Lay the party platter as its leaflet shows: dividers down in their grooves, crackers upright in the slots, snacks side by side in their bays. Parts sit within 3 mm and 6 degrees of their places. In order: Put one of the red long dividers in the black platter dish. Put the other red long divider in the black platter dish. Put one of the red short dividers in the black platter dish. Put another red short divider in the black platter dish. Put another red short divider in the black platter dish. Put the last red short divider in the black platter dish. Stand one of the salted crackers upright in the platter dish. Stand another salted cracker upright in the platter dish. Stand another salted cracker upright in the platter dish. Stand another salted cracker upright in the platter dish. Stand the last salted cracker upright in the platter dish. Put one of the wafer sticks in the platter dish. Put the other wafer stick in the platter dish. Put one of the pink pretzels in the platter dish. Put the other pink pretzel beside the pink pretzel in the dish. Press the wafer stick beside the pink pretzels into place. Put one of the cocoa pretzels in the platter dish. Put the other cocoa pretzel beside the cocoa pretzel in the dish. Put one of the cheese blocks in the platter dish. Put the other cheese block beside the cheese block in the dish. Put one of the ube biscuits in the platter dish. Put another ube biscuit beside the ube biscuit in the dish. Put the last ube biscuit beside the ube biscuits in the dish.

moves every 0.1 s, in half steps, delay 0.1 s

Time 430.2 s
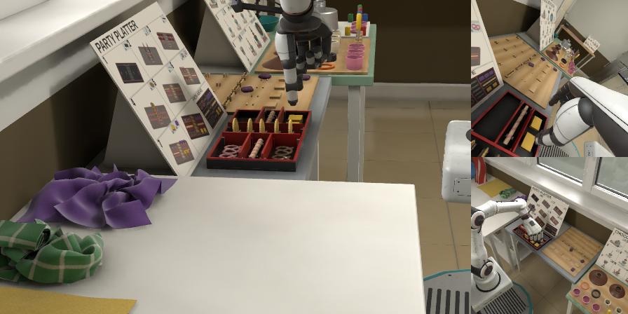C521 R528613648504600501520499598064t521510680i520628681m509562606r486557594l470556583e617504619

hold
Rl500500501
hold
hold
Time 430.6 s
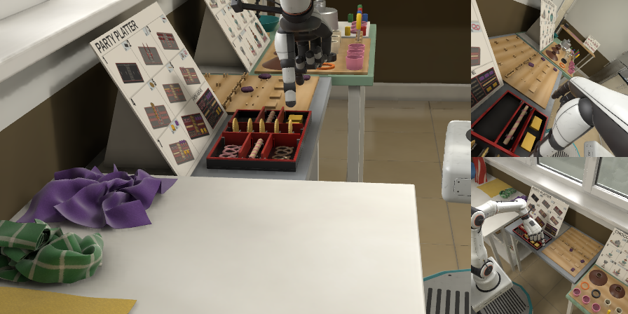C521 R528613648504600501520499598099t521485675i521648676m509562606r486557594l470556585e617504619

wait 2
R497494531499490502500t501505501i500489502
R493490567499480502500t501510502i500483502
R490494593499472502500t500513501i500484501
R487502601501468503500t500513500i500489500
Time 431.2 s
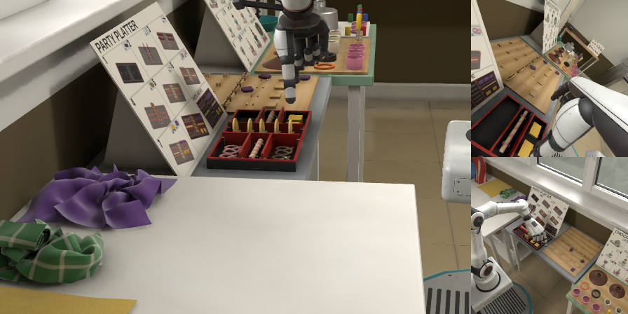C521 R527612654503600500513499599089t521490676i521637678m509562606r486557594l470556585e619504621

R487508606501464503500t500510500i500490500
R487508608502464504500t500510500i500489500
R486508610504466505500t500512500i500489500
R487508608504466505500t500510500i500489497
